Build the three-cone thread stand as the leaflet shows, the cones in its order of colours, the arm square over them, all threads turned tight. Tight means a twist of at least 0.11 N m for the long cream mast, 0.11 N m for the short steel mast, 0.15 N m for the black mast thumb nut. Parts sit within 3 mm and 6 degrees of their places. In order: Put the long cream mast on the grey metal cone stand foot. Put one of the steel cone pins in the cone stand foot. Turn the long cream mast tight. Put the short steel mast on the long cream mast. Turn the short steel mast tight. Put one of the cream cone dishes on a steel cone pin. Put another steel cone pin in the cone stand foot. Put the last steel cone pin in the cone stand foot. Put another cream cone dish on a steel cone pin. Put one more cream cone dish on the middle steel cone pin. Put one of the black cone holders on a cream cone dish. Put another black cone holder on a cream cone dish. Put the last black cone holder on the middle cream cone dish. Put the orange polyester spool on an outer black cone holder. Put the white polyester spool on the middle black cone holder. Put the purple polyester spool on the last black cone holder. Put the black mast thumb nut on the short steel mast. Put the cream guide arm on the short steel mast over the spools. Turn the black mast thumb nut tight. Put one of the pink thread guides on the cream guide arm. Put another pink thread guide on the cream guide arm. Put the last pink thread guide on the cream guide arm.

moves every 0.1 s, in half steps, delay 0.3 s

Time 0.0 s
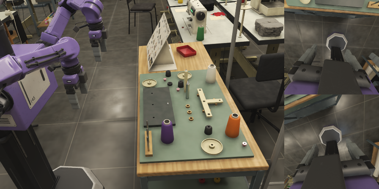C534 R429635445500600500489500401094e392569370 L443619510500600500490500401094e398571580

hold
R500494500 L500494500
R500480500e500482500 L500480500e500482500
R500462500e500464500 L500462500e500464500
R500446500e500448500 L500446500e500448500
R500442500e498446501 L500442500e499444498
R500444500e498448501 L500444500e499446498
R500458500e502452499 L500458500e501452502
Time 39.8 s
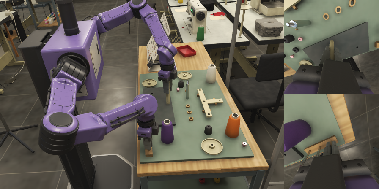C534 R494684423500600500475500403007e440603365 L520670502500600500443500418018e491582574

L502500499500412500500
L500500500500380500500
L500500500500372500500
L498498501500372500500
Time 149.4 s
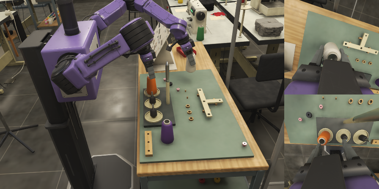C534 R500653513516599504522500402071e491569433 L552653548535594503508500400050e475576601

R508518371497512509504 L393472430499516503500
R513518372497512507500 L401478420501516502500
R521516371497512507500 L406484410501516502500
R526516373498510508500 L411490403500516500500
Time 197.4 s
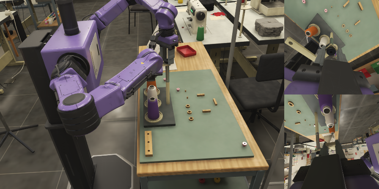C534 R500632481500567574400501498025e455592370 L520628502500600500581500442039e482565577

L498500501500374500500
L498500501500374500500
L500500500500374500500
L500500500500374500500
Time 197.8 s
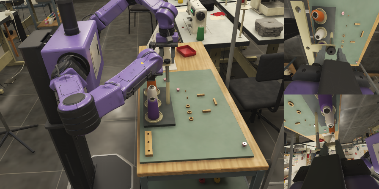C534 R500632481500567574400501498025e455592370 L520628502500600500600500506039e482565576

L500500500500374500500
L500500500500374500500
L500500500500374500500
L500500500500374500500
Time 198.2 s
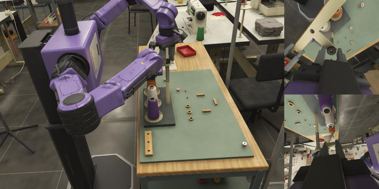C534 R500632481500567574400501498025e455592370 L520628502500600500567500574039e482565576

L500500500500374500500e496492498
L500500500500374500500
L500500500500376500500
L498500501500376500500
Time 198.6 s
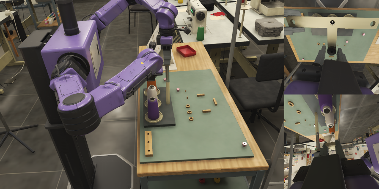C534 R500632481500567574400501498025e455592370 L520628502500600500496500600039e482565577

L498500501500374500500
L500498500500374500500
L500498500500374500500
L500500500500388500461
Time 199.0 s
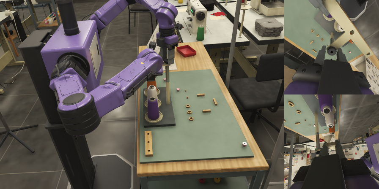C534 R500632481500567574400501498025e455592370 L520628502500600500421500561039e481564576

L500500500500462500500
L500500500500548500500
L500500500501610502500
L500500500500630500500
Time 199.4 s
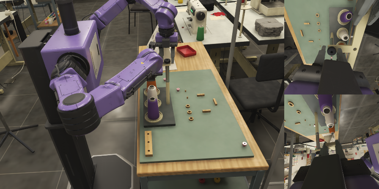C534 R500632481500567574400501498025e455592370 L520628502500600500400500503029e481563576

L500500500500634500500
L500500500500634500500
L502500499500634500500
L502500499500634500500
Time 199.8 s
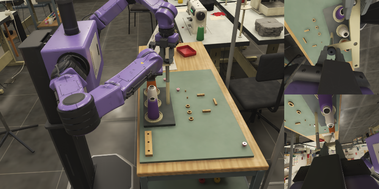C534 R500632481500567574400501498025e455592370 L520628502500600500420500560029e482564577

L502500499500634500500
L502500499500634500500
L502500499500634500500
L502500499499634498500
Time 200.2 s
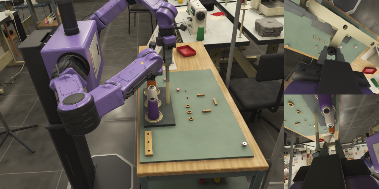C534 R500631481500567574400501499025e455592370 L520628502500600500489500599029e482565576

L502500499499634498500
L502500499499634498500
L502500499500634500500
L502500499500634500500
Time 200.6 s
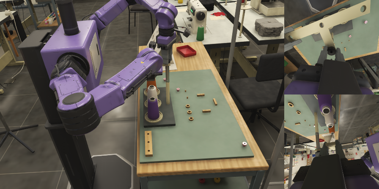C534 R500631481499567574400500499025e455592370 L520628502500600500565500576029e482565577

L501500502500634500500
L501500502500636500500
L503500501500636500500
L503500501500638500500
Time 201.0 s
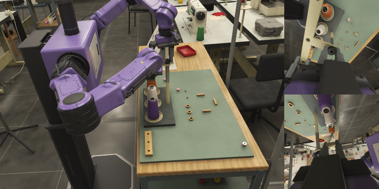C534 R500631481499567574400501499025e455592370 L520628502500600500600500504027e482566577

L502500499500638500500
L502500499500638500500
L502500499500638500500
L500500500500630500500
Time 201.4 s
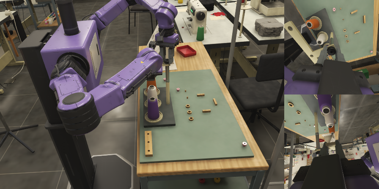C534 R500631481499567574400501499025e455592370 L520628502500600500572500430030e483566577

L500500500500592500500
L500500500500548500500
hold
hold
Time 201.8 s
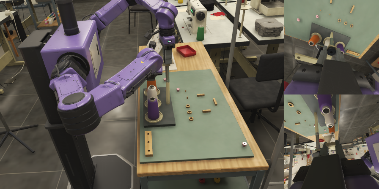C534 R500631481499567574400501499025e455592370 L520628502500600500500500400030e483566577

hold
L500502500500514500500
L500502500500526500500
L500502500500524500500
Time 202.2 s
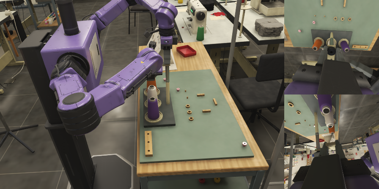C534 R500631481499567574400501498025e455592370 L520628502500600500488500401028e483566577

hold
hold
hold
R503502501501500497516 L502500499500504500517
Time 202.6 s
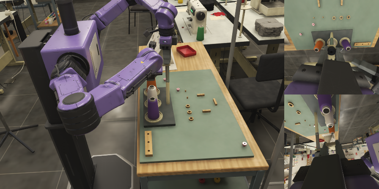C534 R500631481499567574400501499025e455592370 L520628502500600500477500403027e483566577

hold
L502500499500502500500
R500500500502500499500 L500500500
R498486501 L498488501
R498464501 L498466501
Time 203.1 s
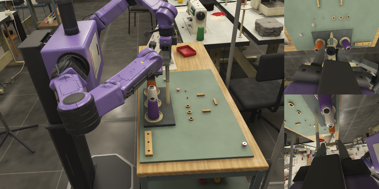C534 R500632481500567574400501499041e455592370 L520628502500600500476500403044e483566577

R508448494493494500500 L515452507500498500500
R524444481480484499500 L544452518500494500497
R548462467469476497497 L568484535500488500500
R576494452464472498500 L579528550500486500500
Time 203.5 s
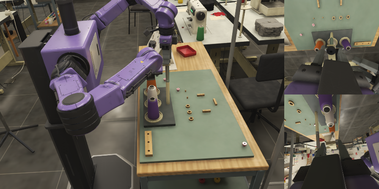C534 R500628481500567574400502499041e455591370 L520625502500600500476500403044e482564576

R595524444463472496500 L567572561500488500496
R603540438464472493500e559458554 L543598565500488500500
R602548437463472492500 L521610566500490500500
R599552436463472489500 L506614564499490498500
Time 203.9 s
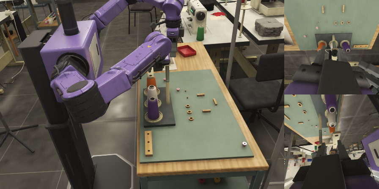C534 R510623474491579560401502484038e464583377 L531624508500600500482500402037e483567577

R598558437462472487500 L503614564499490498497
R598566437463470485497 L506614564500490500500
R597572440464470483500 L506616561500488500500
R596576441466470482500 L505618557502488499500
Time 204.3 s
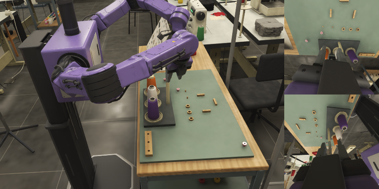C534 R528631463487591540406501467038e474577387 L536643520500600500488500401034e484576587

R594580442466472480500 L503620547502488499500
R594580442467472477500 L503622537500490500500
R596582441467472477500 L503610525500492500500
R597582443469470476500 L502590513500494500500
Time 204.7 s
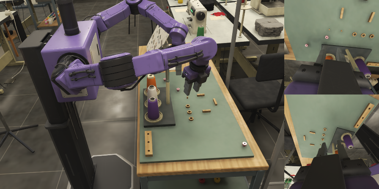C534 R545643453490598518414500450035e483577397 L537664531500600500496500400034e485586592

R597582443470470474500 L501558504500496500500
R595580444472470473500 L498530501
R595578444472470471500
R596578446474470469500
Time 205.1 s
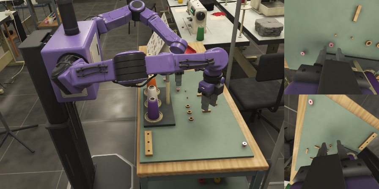C534 R562657443502600498424500435035e490582406 L537683535499600500500500400034e487594592

R597578447476470468500 L500498500
R598578449477470467500
R587570454480474470500
R570556464483478475500
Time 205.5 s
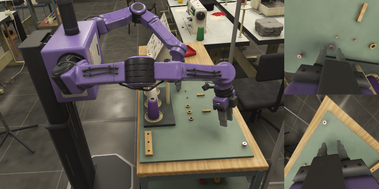C534 R579671434520597484437500423035e495592413 L537685535500600500501500400034e487595592

R545536476490486482500
R524518488
hold
hold
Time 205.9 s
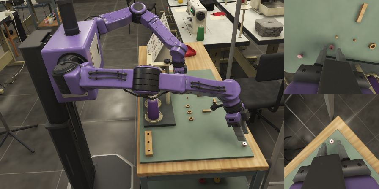C534 R594683426539589477450499413035e498602418 L537685535500600500501500400034e487595592

hold
R498516501 L500514500
R498526501 L500526500
R498532501 L500532500
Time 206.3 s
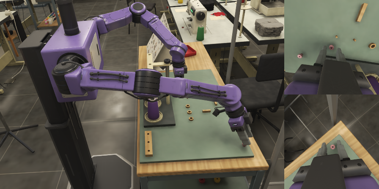C534 R595683425541588477451500413035e498603418 L537685535500600500501500400034e487595592

R500526500 L500526500
hold
hold
hold
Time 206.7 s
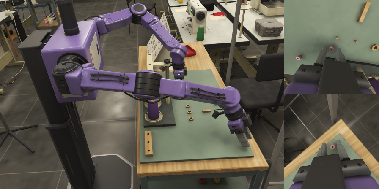C534 R595688425541588477451500413035e498606419 L537689535499600500501500400034e487597591

R498500501500500500492 L499500498500500500493
hold
R500502500 L500502500
hold
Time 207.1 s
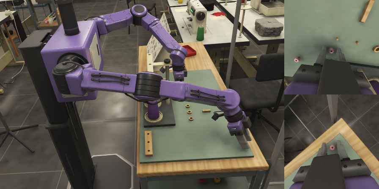C534 R595689425541588477451500413035e498607419 L537690535500600500501500400034e488598591

R500500500500500500472 L498500501500500500473
hold
L500500500
hold
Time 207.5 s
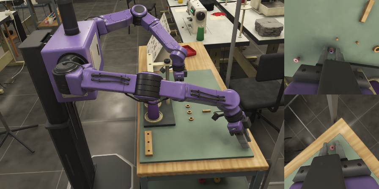C534 R595689425541588477451500413017e498607419 L537691535500600500501500400017e488598591

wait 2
L500476500
L500448500
L500408500499504498500
L497384499500508500500
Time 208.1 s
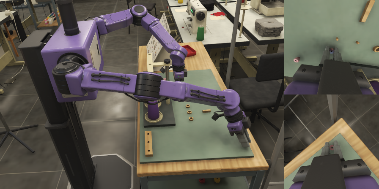C534 R595689425541588477451500413016e498607419 L537691535499600500501500400017e488597591

L497368499500510500500
L495364496501510502500
L490364490501510502500
L483366483501512502500
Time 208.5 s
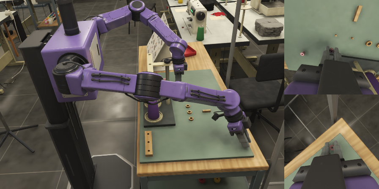C534 R595689425541588477451500413016e498607419 L537675535500600500498500400017e484588594

L470370470501512502500
L457376459500512500500
L444386447500510500500
L436396440501510502500
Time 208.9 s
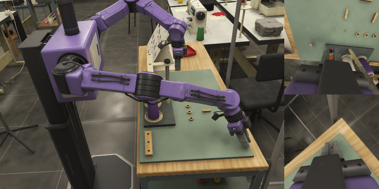C534 R595689425541588477451500413016e498607419 L535651533500600500492500400017e480576595

L428410431501512502500
L422424423501512502500
L415450415498512501500
L411474413498510501500
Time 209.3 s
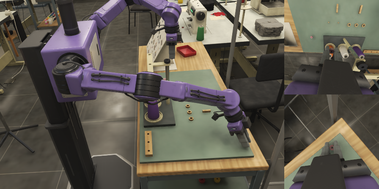C534 R595689425541588477451500413016e498607419 L525630524500600500485500401017e477566591

L423500427498510501500
L442512445
L468514468498504501500
R500500500
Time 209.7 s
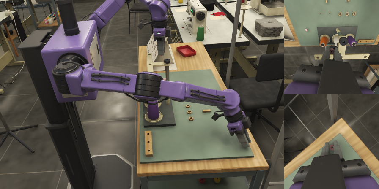C534 R595689425541588477451500413016e498607419 L510622509500600500478500402017e477562585

hold
hold
hold
L488500496
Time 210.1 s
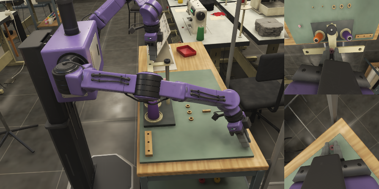C534 R595689425541588477451500413016e498607419 L505624503500600500476500403017e478562583

L477500494
L471506493501500502500
L478512496
L489518498
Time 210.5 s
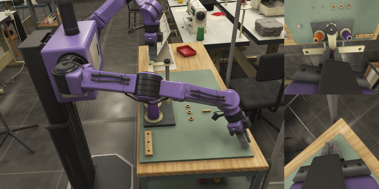C534 R595689425541588477451500413016e498607419 L503624503500600500476500403017e478562583

L497518499
L500518500
L500516500
hold
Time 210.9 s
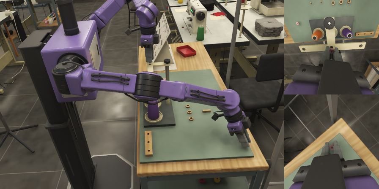C534 R595689425541588477451500413016e498607419 L500626502499600500476500403017e478563583

hold
hold
R500478500 L500504500
R497454502 L500506500
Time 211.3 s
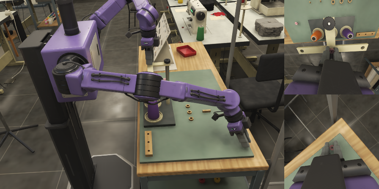C534 R595689425541588477451500413016e498607419 L500628502499600500476500403017e479563583

R481422511
R459408521 L498502501500500500516
R435404533
R419412541
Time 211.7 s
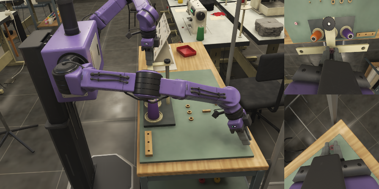C534 R594683426541588477451500413016e497601416 L500629502499600500476500403017e479564583

R411418547 L500500500
R408420549 L500496500
R408420549 L500478500
R408420549 L503458505
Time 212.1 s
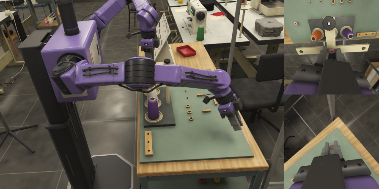C534 R582666433542588477451501413016e491584408 L500629502499600500476500403033e479564583

R408420549 L525454526501496497500
R408420549 L548468552499492498500
R408420549 L566502578500488500500
R409422551 L569534593500490500500
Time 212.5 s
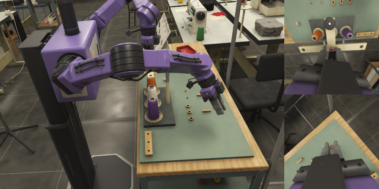C534 R565652441541588477451501413016e484571403 L501624503499600500476500403033e477562583

R407422552 L561562599502490499500
R407424552 L548576598502490499500
R404426552 L530588593502490499500
R401432554 L518594590500490500500
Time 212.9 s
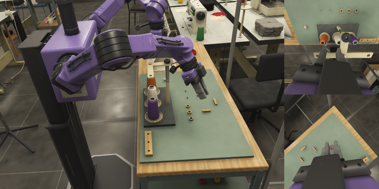C534 R549638450541588477451501413016e476561401 L513627518499600500483500402033e475565593

R397438555 L511598590500490500500
R395444556 L508600589500490500500
R392452558 L508600589502490499500
R390460559 L509600586502490499500
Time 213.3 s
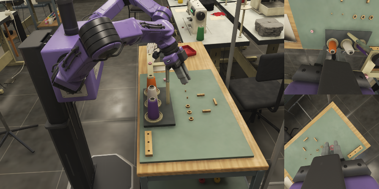C534 R532625459541588477451501413016e468554402 L518644535499600500489500401033e472574604

R390474559 L509600586502492499500
R398490556 L509600586500492500500
R426516541 L508604582500492500500
R458534524 L507604570499490498500
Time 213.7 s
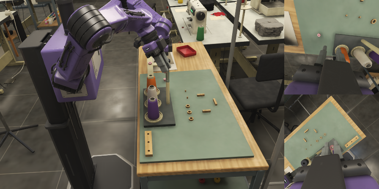C534 R512618469542588477451500413016e463548405 L519662551500600500495500400033e468582612

R484534509 L506590547501492497500
L503570525502494499500
L501540509
hold
